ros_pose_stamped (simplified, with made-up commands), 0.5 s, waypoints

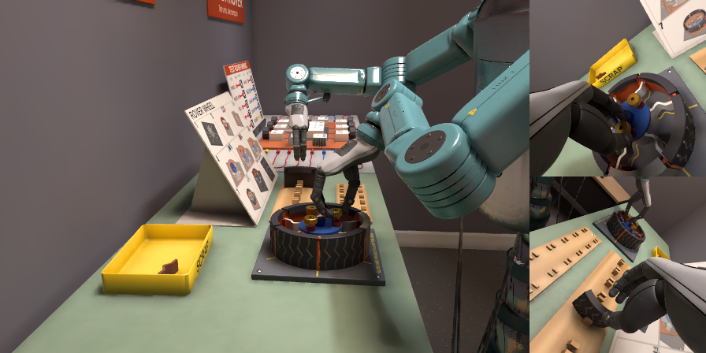R 494 -358 93, 0 0 -100, 1 100 0, 24, tips 15 27 125, 24 66 125, 7 66 125. L 402 50 83, 0 0 -100, -95 -33 0, 17, tips 16 -32 124, 24 -63 125, 6 -63 124. Base. Camera 421 888 387, 13 -95 -27, -99 -13 -2
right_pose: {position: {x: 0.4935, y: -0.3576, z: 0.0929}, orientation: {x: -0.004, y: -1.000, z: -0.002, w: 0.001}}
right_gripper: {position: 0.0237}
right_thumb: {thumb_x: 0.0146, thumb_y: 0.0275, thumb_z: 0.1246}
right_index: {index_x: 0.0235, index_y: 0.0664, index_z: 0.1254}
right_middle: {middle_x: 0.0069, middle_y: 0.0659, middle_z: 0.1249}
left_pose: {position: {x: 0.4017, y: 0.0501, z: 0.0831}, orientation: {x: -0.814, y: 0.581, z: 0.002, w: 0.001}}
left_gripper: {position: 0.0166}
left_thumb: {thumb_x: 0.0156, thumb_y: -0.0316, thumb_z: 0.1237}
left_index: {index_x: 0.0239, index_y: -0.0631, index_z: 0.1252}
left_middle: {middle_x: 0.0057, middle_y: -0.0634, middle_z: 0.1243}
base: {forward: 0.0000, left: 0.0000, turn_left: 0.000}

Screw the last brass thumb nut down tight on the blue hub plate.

right_pose: {position: {x: 0.4935, y: -0.3575, z: 0.0932}, orientation: {x: -0.004, y: -1.000, z: -0.002, w: 0.001}}
right_gripper: {position: 0.0236}
right_thumb: {thumb_x: 0.0147, thumb_y: 0.0276, thumb_z: 0.1246}
right_index: {index_x: 0.0235, index_y: 0.0667, index_z: 0.1254}
right_middle: {middle_x: 0.0069, middle_y: 0.0658, middle_z: 0.1250}
left_pose: {position: {x: 0.4021, y: 0.0511, z: 0.0786}, orientation: {x: -0.560, y: 0.829, z: 0.002, w: 0.003}}
left_gripper: {position: 0.0016}
left_thumb: {thumb_x: 0.0165, thumb_y: -0.0447, thumb_z: 0.1197}
left_index: {index_x: 0.0227, index_y: -0.0561, index_z: 0.1230}
left_middle: {middle_x: 0.0058, middle_y: -0.0575, middle_z: 0.1224}
base: {forward: 0.0001, left: -0.0001, turn_left: 0.000}
